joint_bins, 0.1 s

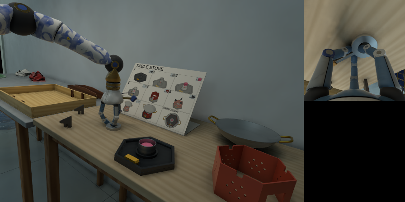R joints 1 71 -50 66 52 64 135, 593 -257 14, 0 -1 -100, -99 12 0, 17, tips 0 -16 146, 15 9 146, -14 7 146. Torso joints 535. Base. Camera -41 -653 312, 92 32 -24, 35 -93 10

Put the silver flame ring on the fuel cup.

128 128 128 128 128 128 128 2 128 128 128 128 128 128 128 128 128 128 128 128 128
